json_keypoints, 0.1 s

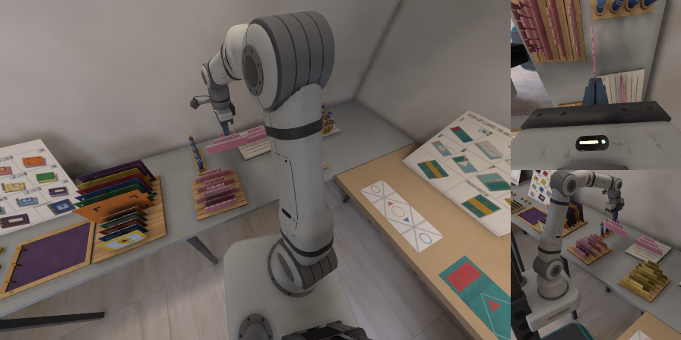R 559 148 1021, 0 -1 -100, 98 20 0, 1. Camera -3 136 1482, 60 -12 -79, -19 -98 0
{"arm": {"points": [558.9, 148.5, 1140.9, 548.7, 145.5, 1020.9, 569.6, 149.8, 1020.9]}}

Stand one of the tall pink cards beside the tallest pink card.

{"arm": {"points": [603.3, 110.8, 1145.0, 594.5, 106.4, 1024.9, 614.3, 111.0, 1025.1]}}
